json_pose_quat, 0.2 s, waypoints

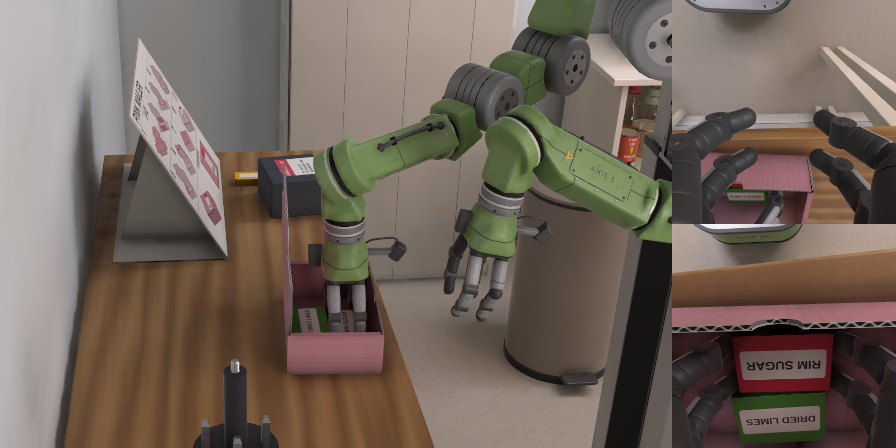R 463 124 19, -4 0 -100, 1 100 0, 75, tips 18 -46 147, 18 45 147, -18 45 147, -18 -46 147. L 295 187 97, 21 0 -98, -1 100 0, 44, tips 19 30 147, 18 -30 146, -18 -30 147, -18 30 147. Base. Camera 612 1482 866, -9 -89 -45, -100 8 3
{"right": {"position": [0.463, 0.124, 0.019], "rotation": [0.018, -0.007, -1.000, 0.001], "gripper": 0.075, "thumb": [0.018, -0.046, 0.147], "index": [0.018, 0.045, 0.147], "middle": [-0.018, 0.045, 0.147], "ring": [-0.018, -0.046, 0.147]}, "left": {"position": [0.295, 0.187, 0.097], "rotation": [0.105, -0.003, 0.994, -0.001], "gripper": 0.044, "thumb": [0.019, 0.030, 0.147], "index": [0.018, -0.030, 0.146], "middle": [-0.018, -0.030, 0.147], "ring": [-0.018, 0.030, 0.147]}, "base": [0.000, 0.000, 0.000]}

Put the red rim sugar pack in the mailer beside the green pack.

{"right": {"gripper": 0.086, "thumb": [0.018, -0.054, 0.147], "index": [0.018, 0.054, 0.147], "middle": [-0.018, 0.054, 0.147], "ring": [-0.018, -0.054, 0.147]}, "left": {"position": [0.295, 0.187, 0.098], "thumb": [0.019, 0.031, 0.146], "index": [0.018, -0.031, 0.147], "middle": [-0.018, -0.031, 0.147], "ring": [-0.018, 0.031, 0.147]}}
